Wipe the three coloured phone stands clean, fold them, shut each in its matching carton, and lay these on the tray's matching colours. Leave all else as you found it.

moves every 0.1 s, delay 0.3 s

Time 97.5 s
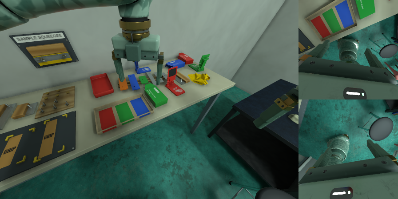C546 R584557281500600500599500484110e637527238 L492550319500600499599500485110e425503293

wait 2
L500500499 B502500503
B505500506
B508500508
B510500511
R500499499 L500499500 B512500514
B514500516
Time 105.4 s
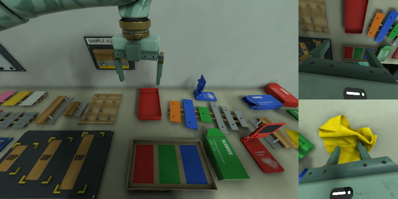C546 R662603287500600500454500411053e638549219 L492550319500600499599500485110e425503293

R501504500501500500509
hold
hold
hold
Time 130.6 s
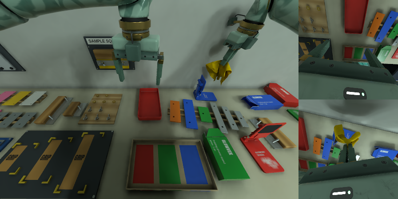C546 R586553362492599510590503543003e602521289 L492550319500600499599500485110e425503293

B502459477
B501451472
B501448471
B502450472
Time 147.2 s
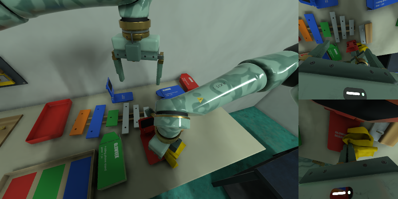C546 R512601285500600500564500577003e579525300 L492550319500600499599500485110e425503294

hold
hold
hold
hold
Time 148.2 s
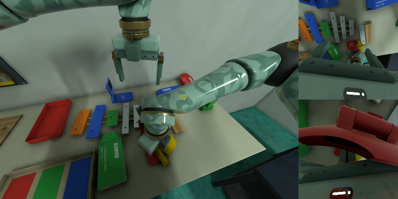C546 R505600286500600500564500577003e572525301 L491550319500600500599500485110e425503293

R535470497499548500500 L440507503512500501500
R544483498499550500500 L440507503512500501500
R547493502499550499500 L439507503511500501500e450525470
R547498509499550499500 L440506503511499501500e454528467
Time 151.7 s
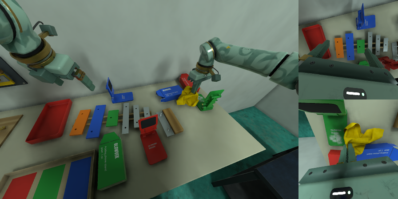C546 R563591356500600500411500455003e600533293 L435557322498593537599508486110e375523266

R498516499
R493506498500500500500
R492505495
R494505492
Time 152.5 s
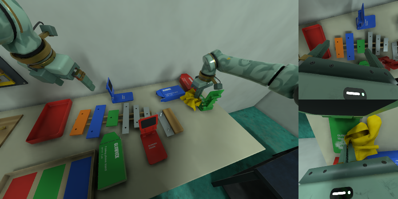C546 R568601356500600500411500455003e602539292 L435557322498593537599508486110e375523266

R514505504
R511505509
R506505508
hold
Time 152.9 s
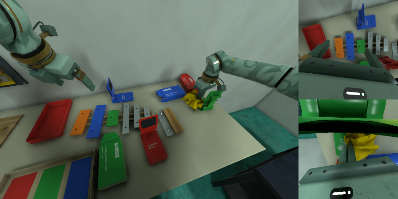C546 R572601354500600500411500455003e605539290 L435557322498593537599508486110e375523267

hold
hold
hold
R498504506
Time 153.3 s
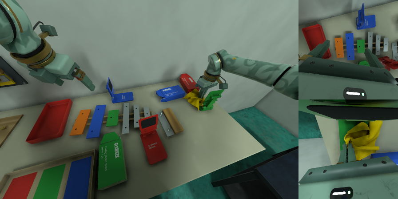C546 R574601357500600500411500455003e604539291 L435557322498593537599508486110e375523266

R493504510
R486504507
R481504500
R482504492
R486505487
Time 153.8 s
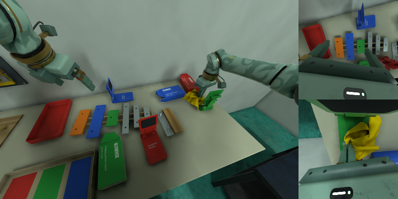C546 R573601359500600500411500455003e601539293 L435557322498593537599508486110e375523266

R495505484
R505505483
R515505488
R521504496
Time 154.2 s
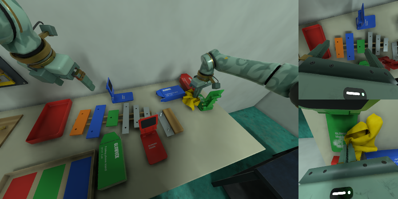C546 R566601356500600500411500455003e600539293 L435557322498593537599508486110e375523266

R523504505
R520504511
R510504516
R500504517
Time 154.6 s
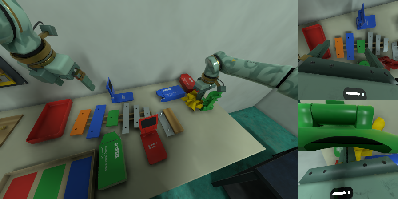C546 R571601352500600501411500455003e606539289 L435557322498593537599508486110e375523267

R488504513
R478504507
R474504498
R476504489
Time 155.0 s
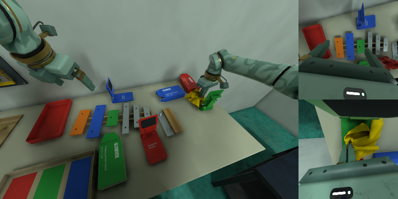C546 R575601358500600500411499455003e602539292 L435557322498593537599508486110e375523266

R486505482
R497505480
R510504482
R521504488
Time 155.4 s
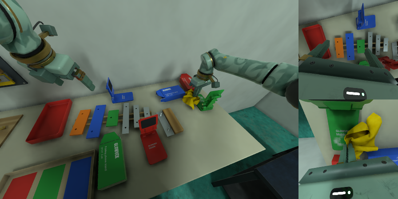C546 R566601358500600500411500455003e599539294 L435557322498593537599508486110e375523266

R527505497
R527504506
R520504515
R509504520
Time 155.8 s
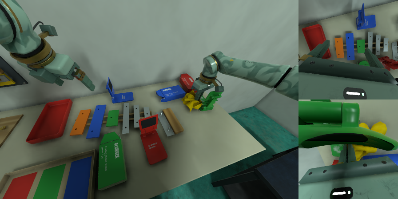C546 R569601352500600501411500455003e606539290 L435557322498593537599508486110e375523266

R494504519
R483504515
R475504505
R472504496
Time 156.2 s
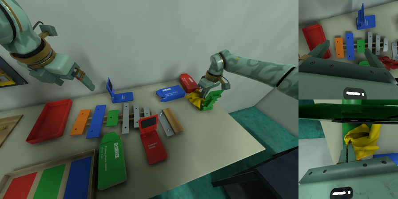C546 R577601357499600500411499455003e604539291 L435557322498593537599508486110e375523266

R478504486
R487505479
R500505478
R512504480
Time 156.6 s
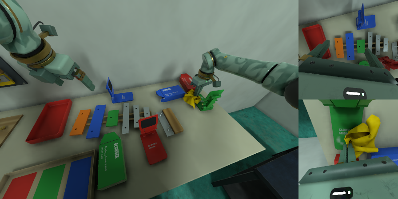C546 R568601360500600500411500455003e598539295 L435557322498593537599508486110e375523266

R523504489
R529505499
R526504510
R519504518
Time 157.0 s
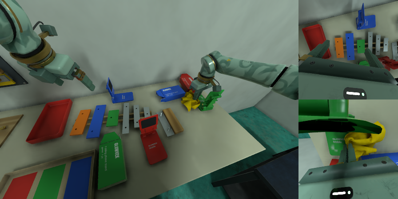C546 R567601352500600501411501455003e605538290 L435557322498593537599508486110e375523266

R506504521
R494504520
R481504512
R473504503
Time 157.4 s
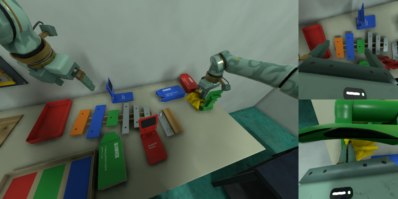C546 R576601355499600500411500455003e606539290 L435557322498593537599508486110e375523266

R472504492
R477505484
R489505479
R502505477
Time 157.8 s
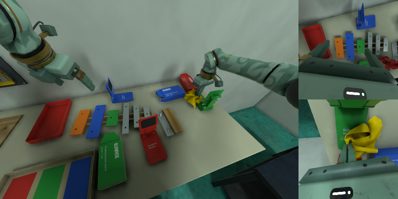C546 R570601360500600500411500455003e598539294 L435557322498593537599508486110e375523266

R516504483
R525504490
R519505496
hold
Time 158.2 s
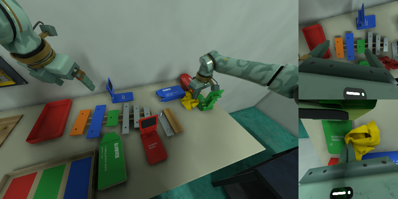C546 R565601353500600501411501455003e603538292 L435557322498593537599508486110e375523266

hold
hold
hold
hold
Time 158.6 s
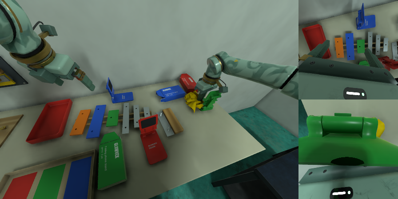C546 R571601351500600501411500455003e607538289 L435557322498593537599508486110e375523266

hold
R502485499
R502465499500499499500
R500447500500493500500
R499439499500487500500
R499437497500485500500
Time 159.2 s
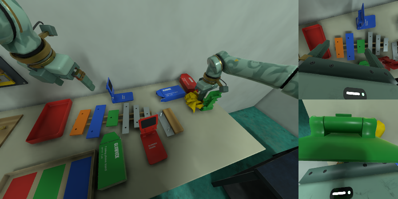C546 R572599350500600500411500455003e607537288 L435557322498593537599508486110e375522266

R499439491499484500500
R498445478499484500500
R497454463499484500500
R496472449499484500500
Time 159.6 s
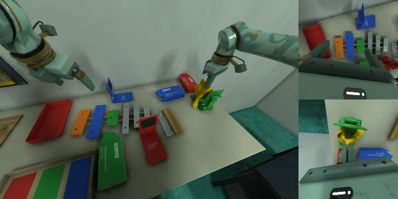C546 R572574350500600501419500441003e607524286 L435557322498593537599508486110e375522266

R494488441499484500500
R487496439499484501500
R480501443499484501500
R472517458499484500500
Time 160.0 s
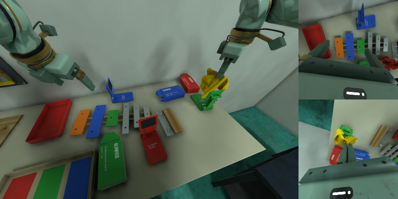C546 R570555335500600500436501423003e612513278 L435557322498593537599508486110e375523266

R469534476499484500500
R477550489499483501500
R489558495499484501500
R497554497499488501500
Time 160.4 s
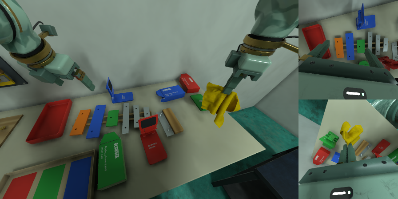C546 R565555314500600501453501411003e620515270 L435557322498593537599508486110e375523266

R499546498500492501500
R499537498500495501500
R500531498
R500528499500500500500
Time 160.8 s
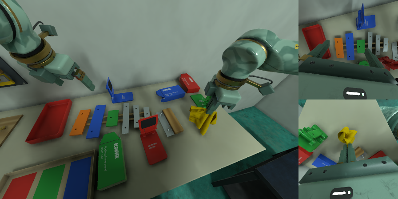C546 R557579310501600500477500403003e619525274 L435557322498593537599508486110e375522266

R500526499
R500523499
R500519499
R500511499
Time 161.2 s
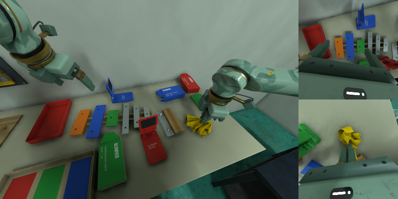C546 R557594310500600500481500402003e620532276 L435557322498593537599508486110e375522266

hold
hold
hold
hold
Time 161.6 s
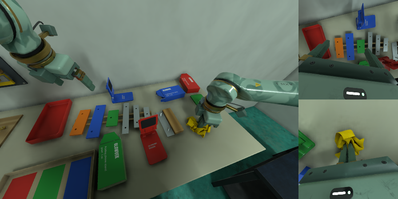C546 R557602310500600500481500402003e620536276 L435557322498593537599508486110e375523266

hold
R501500499
hold
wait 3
R500480500
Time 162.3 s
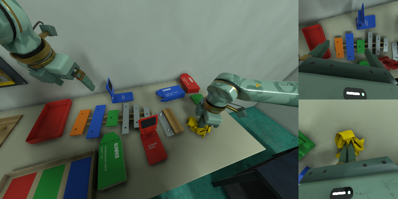C546 R557602310500600500481500402003e620536276 L435557322498593537599508486110e375523266

R499458500500502500500
R499443501500510500500
R500437501500519500500
R499435505500523500500
R497437512500524499500
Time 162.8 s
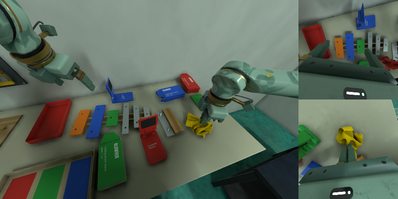C546 R557593309500600500480500402003e620532275 L435557322498593537599508486110e375522266

R493446527500525499500
R489457543500525500500
R486475555500525500500
R485494560501524499500
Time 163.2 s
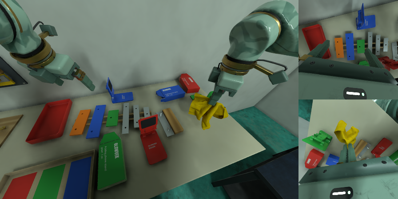C546 R556563313500600500447500415003e618520275 L435557322498593537599508486110e375523266

R486514558501524499500
R488530552501525499500
R492547537501525499500
R495558521502523500500
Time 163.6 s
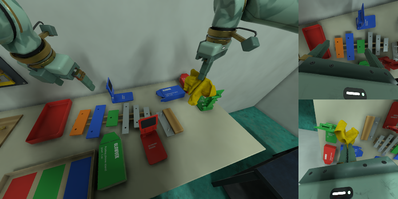C546 R551554333500600499423500436003e603513285 L435557322498593537599508486110e375522266

R498556510502519500500
R500546502501513500500
R500527499501507500500
hold
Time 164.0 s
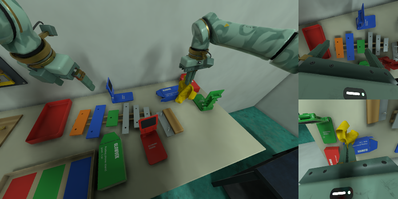C546 R546575350500600499404500471003e592524295 L435557322498593537599508486110e375522266

hold
hold
hold
hold
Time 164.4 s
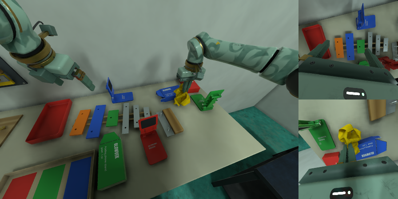C546 R546585351500600500402500480003e593531296 L435557322498593537599508486110e375522266

hold
hold
hold
hold
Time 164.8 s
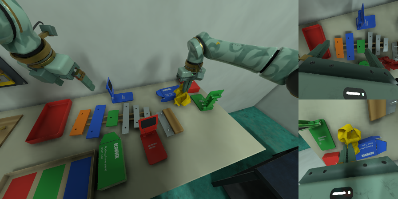C546 R546585351500600500402500480003e593531296 L435557322498593537599508486110e375523266

hold
R513503503
R526506505
R537509507
